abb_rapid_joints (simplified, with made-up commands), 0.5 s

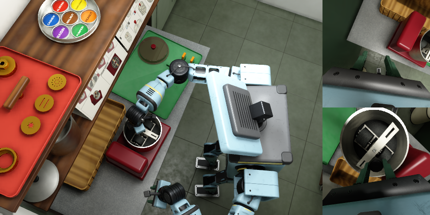R joints 98 10 -88 68 -92 91 -152, 536 -39 228, -1 -1 -100, -50 87 0, 36. L joints 102 70 -79 128 -103 83 51, 432 301 320, 43 -5 -90, -13 -99 -1, 50. Torso joints 505. Base. Camera 417 470 1797, 0 -38 -93, -100 -7 3
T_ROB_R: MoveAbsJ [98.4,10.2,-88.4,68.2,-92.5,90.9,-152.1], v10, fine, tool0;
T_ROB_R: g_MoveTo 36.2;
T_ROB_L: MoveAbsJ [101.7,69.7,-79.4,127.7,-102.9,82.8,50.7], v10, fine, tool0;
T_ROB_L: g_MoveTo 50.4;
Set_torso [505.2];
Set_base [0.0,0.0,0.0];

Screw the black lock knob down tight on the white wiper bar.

T_ROB_R: MoveAbsJ [97.8,14.7,-88.6,77.0,-92.8,90.7,-147.6], v80, fine, tool0;
T_ROB_R: g_MoveTo 26.3;
T_ROB_L: MoveAbsJ [101.6,69.8,-79.4,127.6,-102.9,82.7,50.6], v10, fine, tool0;
Set_base [0.0,0.1,0.0];
